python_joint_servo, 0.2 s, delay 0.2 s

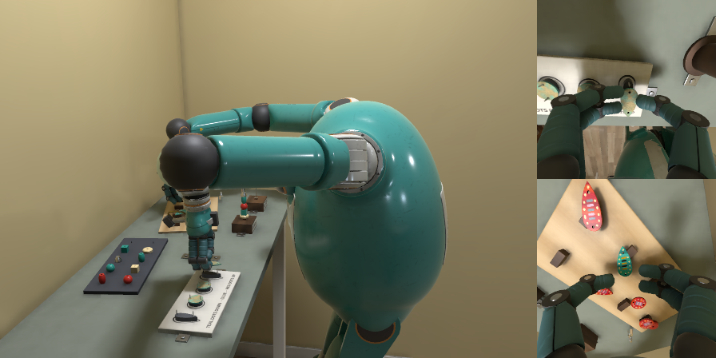R joints 77 53 -65 86 -95 89 -104, 515 -205 44, 1 1 -100, 89 -45 1, 29, tips 0 -24 129, 12 23 131, -12 23 130. L joints 92 70 -90 129 -86 69 -12, 323 178 45, -7 -6 -100, 4 -100 6, 15, tips 0 20 130, 12 -11 131, -12 -13 131. Torso joints 487. Base. Camera -1 1184 577, 16 -94 -30, -99 -17 -1
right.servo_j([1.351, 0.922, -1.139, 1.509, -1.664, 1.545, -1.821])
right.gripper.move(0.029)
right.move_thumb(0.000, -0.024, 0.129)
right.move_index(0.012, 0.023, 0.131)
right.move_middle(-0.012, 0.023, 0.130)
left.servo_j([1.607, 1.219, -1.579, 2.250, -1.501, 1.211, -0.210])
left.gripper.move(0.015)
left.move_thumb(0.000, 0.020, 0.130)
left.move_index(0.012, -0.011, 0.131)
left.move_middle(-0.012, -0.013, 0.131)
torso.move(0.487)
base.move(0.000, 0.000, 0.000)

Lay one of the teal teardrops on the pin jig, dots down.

right.servo_j([1.349, 0.924, -1.139, 1.515, -1.664, 1.545, -1.817])
right.gripper.move(0.030)
right.move_thumb(0.000, -0.024, 0.130)
right.move_middle(-0.012, 0.023, 0.131)
left.servo_j([1.602, 1.219, -1.579, 2.252, -1.508, 1.208, -0.230])
left.gripper.move(0.000)
left.move_thumb(0.000, 0.018, 0.128)
left.move_index(0.012, -0.008, 0.129)
left.move_middle(-0.012, -0.011, 0.130)
